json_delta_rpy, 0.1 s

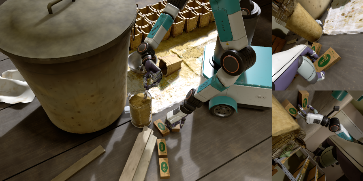R 373 294 262, 26 97 2, -94 25 -22, 0, tips 15 41 121, 24 53 121, 6 55 122, -8 29 64, -17 31 56. L 228 322 24, -13 12 -98, -98 -17 11, 36, tips 15 -19 122, 24 -71 123, 6 -71 122, -8 -28 65, -16 -31 57. Camera 185 1193 1204, 18 -67 -72, -98 -21 -4

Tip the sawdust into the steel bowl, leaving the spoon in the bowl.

{"right": {"position": {"x": 0.0, "y": 0.4, "z": 0.1}, "rotation": {"roll": -0.1, "pitch": 0.3, "yaw": 0.1}}, "left": {"position": {"x": -0.2, "y": 0.1, "z": 0.0}, "grip": 0.24}}
